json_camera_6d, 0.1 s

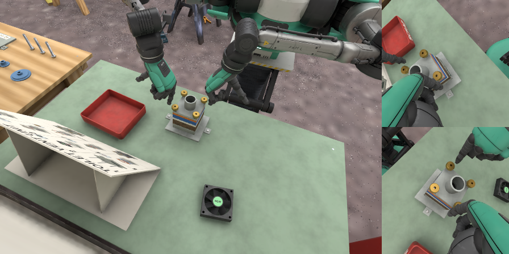R -113 -113 649, -49 37 79, 78 59 21, 72, tips 15 -12 123, 16 105 124, 6 43 74, -10 40 66, -21 39 59. L 112 -79 640, 37 70 61, 84 2 -54, 72, tips 15 12 123, 15 -105 124, 6 -44 75, -10 -40 66, -21 -39 60. Camera 1421, 7 -60 -80
{"right": {"position": [-0.113, -0.113, 0.649], "rotation": [0.388, -0.718, 0.578, 0.778, 0.592, 0.212], "gripper": 0.072, "thumb": [0.015, -0.012, 0.123], "index": [0.016, 0.105, 0.124], "middle": [0.006, 0.043, 0.074], "ring": [-0.010, 0.040, 0.066], "little": [-0.021, 0.039, 0.059]}, "left": {"position": [0.112, -0.079, 0.640], "rotation": [0.389, -0.715, 0.581, 0.844, 0.025, -0.536], "gripper": 0.072, "thumb": [0.015, 0.012, 0.123], "index": [0.015, -0.105, 0.124], "middle": [0.006, -0.044, 0.075], "ring": [-0.010, -0.040, 0.066], "little": [-0.021, -0.039, 0.060]}}

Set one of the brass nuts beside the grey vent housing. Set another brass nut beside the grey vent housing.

{"right": {"position": [-0.123, -0.104, 0.641], "rotation": [0.388, -0.718, 0.577, 0.777, 0.592, 0.214], "gripper": 0.072, "thumb": [0.015, -0.012, 0.123], "index": [0.016, 0.106, 0.124], "middle": [0.006, 0.043, 0.074], "ring": [-0.010, 0.040, 0.066], "little": [-0.021, 0.038, 0.060]}, "left": {"position": [0.113, -0.078, 0.640], "rotation": [0.388, -0.718, 0.578, 0.843, 0.023, -0.538], "gripper": 0.072, "thumb": [0.015, 0.012, 0.123], "index": [0.015, -0.106, 0.124], "middle": [0.006, -0.044, 0.075], "ring": [-0.010, -0.040, 0.067], "little": [-0.021, -0.038, 0.059]}}
